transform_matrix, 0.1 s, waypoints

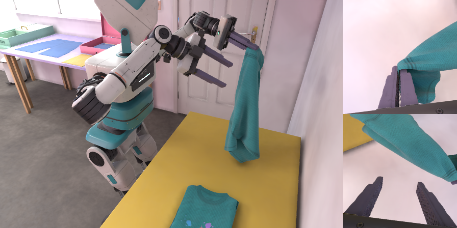R 538 -93 462, 76 41 -51, 3 77 64, 70. L 602 70 511, 92 -29 -28, -25 11 -96, 4. Base. Camera 707 -893 811, -36 76 -54, 91 42 -1
right matrix: -0.655 0.027 0.755 0.538 0.500 0.765 0.406 -0.093 -0.567 0.643 -0.514 0.462; gripper: 0.070
left matrix: -0.306 -0.254 0.918 0.602 -0.952 0.109 -0.287 0.070 -0.027 -0.961 -0.275 0.511; gripper: 0.004
base: 0.000 0.000 0.000

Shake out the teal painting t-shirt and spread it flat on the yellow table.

right matrix: -0.656 0.092 0.749 0.530 0.589 0.683 0.432 -0.099 -0.472 0.724 -0.502 0.453
left matrix: -0.321 -0.233 0.918 0.602 -0.938 0.210 -0.275 0.070 -0.129 -0.950 -0.286 0.520; gripper: 0.006
